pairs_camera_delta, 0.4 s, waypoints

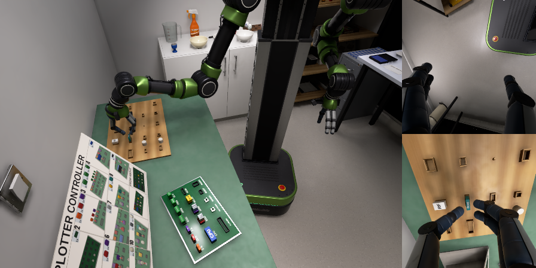R -329 -13 1014, 11 70 70, 97 -23 8, 17, tips 0 -18 146, 12 16 147, -12 16 147. L 601 -41 1111, -1 93 38, 15 -37 92, 126, tips 0 75 145, 12 -74 147, -12 -74 147. Base. Camera 1594, -4 -72 -69

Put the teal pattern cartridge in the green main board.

R: position x=+2 y=+23 z=+19 rotation rx=+0.0 ry=-0.3 rz=-0.4 grip=-1 thumb thumb_x=+0 thumb_y=+0 thumb_z=+0 index index_x=+0 index_y=+1 index_z=+0 middle middle_x=+0 middle_y=+0 middle_z=+0 | L: position x=+0 y=+0 z=+0
